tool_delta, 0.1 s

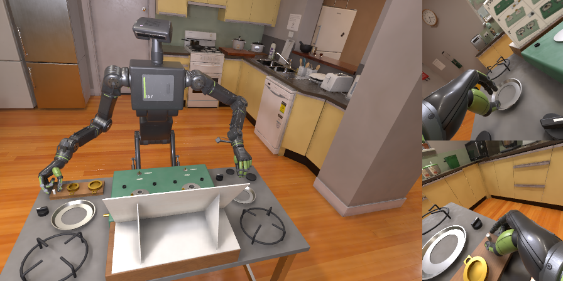R -602 765 772, 46 63 -62, -81 0 -59, 10, tips 15 29 125, 15 65 125, 6 43 75, -10 40 66, -22 39 60. L 227 720 942, 12 90 -41, -24 43 87, 21, tips 15 -29 125, 23 -65 126, 6 -65 125, -10 -40 66, -21 -39 60. Camera 799, 5 50 87, 99 -11 0

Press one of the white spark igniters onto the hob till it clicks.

R500499502500500500501t500500500i500500500m499500500r499500500l500500500 L500500500500500500499t500500500i500499500m500500500r500500500l501500499
